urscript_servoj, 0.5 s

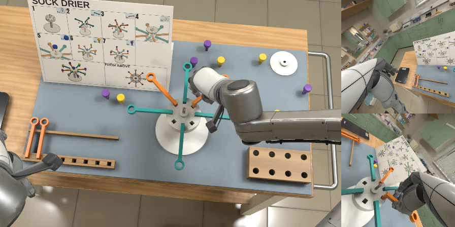R joints 24 103 -58 127 28 -37 72, 517 -504 200, 5 -14 -99, 100 2 5, 5, tips 17 39 134, 25 60 135, 6 61 135, -11 57 130. L joints 107 38 -65 96 -104 96 -101, 559 -49 483, 0 0 -100, -100 0 0, 104, tips 9 10 133, 25 -112 135, 6 -113 135, -11 -113 131. Torso joints 850. Base. Camera 258 -165 1165, 27 -23 -94, -64 -77 1
servoj([0.4248, 1.8014, -1.0089, 2.2114, 0.4877, -0.6378, 1.2556]) # right
rq_move(242) # right
set_thumb([0.017, 0.039, 0.134]) # right
set_index([0.025, 0.060, 0.135]) # right
set_middle([0.006, 0.061, 0.135]) # right
set_ring([-0.011, 0.057, 0.130]) # right
servoj([1.8679, 0.6623, -1.1310, 1.6744, -1.8125, 1.6689, -1.7574]) # left
rq_move(0) # left
set_thumb([0.009, 0.010, 0.133]) # left
set_index([0.025, -0.112, 0.135]) # left
set_middle([0.006, -0.113, 0.135]) # left
set_ring([-0.011, -0.113, 0.131]) # left
set_torso([0.850])
set_base([0.000, 0.000, 0.0000])

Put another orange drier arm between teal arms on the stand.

servoj([0.4848, 1.7943, -1.0875, 2.2034, 0.4593, -0.6313, 1.2765]) # right
rq_move(255) # right
set_thumb([0.014, 0.055, 0.128]) # right
set_index([0.023, 0.051, 0.132]) # right
set_middle([0.006, 0.055, 0.133]) # right
set_ring([-0.011, 0.058, 0.130]) # right
servoj([1.8693, 0.6628, -1.1300, 1.6725, -1.8111, 1.6696, -1.7594]) # left
set_torso([0.849])
set_base([0.000, 0.000, -0.0001])
